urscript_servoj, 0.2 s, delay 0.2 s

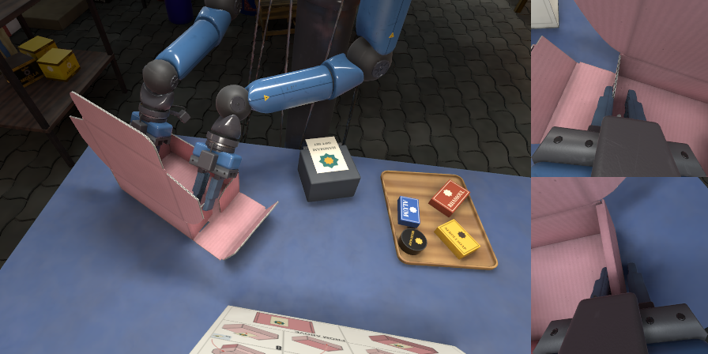R joints -17 -7 96 -8 -59 17, 489 -122 27, 52 3 -85, 4 -100 -1, 26. L joints -30 -9 98 -34 -58 51, 492 101 61, 68 15 -71, 21 -98 -1, 21. Torso joints 741. Base. Camera 721 452 638, -50 -39 -77, -63 78 2
servoj([-0.2881, -0.1282, 1.6792, -0.1397, -1.0228, 0.2892]) # right
rq_move(184) # right
servoj([-0.5186, -0.1496, 1.7095, -0.5859, -1.0167, 0.8964]) # left
rq_move(197) # left
set_torso([0.741])
set_base([0.000, 0.000, 0.0000])

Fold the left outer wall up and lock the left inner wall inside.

servoj([-0.2938, -0.1277, 1.6460, -0.1603, -0.9796, 0.3110]) # right
servoj([-0.3397, -0.1729, 1.9221, -0.3358, -1.1942, 0.5406]) # left
rq_move(113) # left
set_base([0.000, 0.000, 0.0002])
